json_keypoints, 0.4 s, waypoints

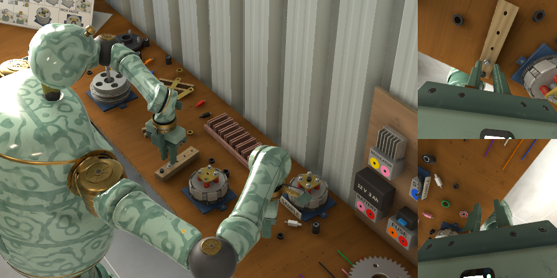R 401 -403 151, -1 0 -100, -71 -71 0, 26. L 392 41 56, 1 0 -100, 31 -95 0, 22. Base. Camera -287 -1234 1363, 41 64 -65, 82 -57 -4
{"right": {"points": [401.3, -403.2, 271.1, 416.9, -386.8, 151.0, 384.5, -419.4, 151.1]}, "left": {"points": [390.8, 41.3, 176.1, 398.3, 21.2, 56.1, 385.0, 61.4, 56.0]}, "base": [0.0, 0.0, 0.000]}

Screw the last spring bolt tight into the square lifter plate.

{"right": {"points": [401.3, -403.2, 271.0, 416.9, -386.8, 150.9, 384.5, -419.3, 151.1]}, "left": {"points": [389.6, 39.4, 157.6, 397.1, 20.4, 37.5, 383.9, 60.7, 37.8]}}
